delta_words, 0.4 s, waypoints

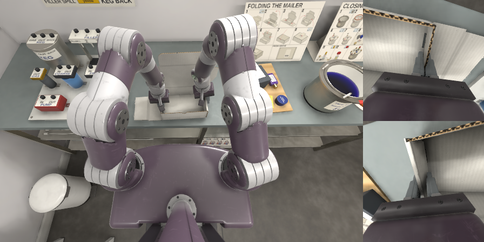R 127 706 432, 22 98 1, -97 22 -6, 20. L -108 729 412, 0 100 1, -100 0 -6, 6. Base. Head 0 66. Camera 745, 0 91 41, 100 0 0

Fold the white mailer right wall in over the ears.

R right 2 down 13 tipright 4 close 2 L down 1 tipaway 0 close 6 B500500500 E499500
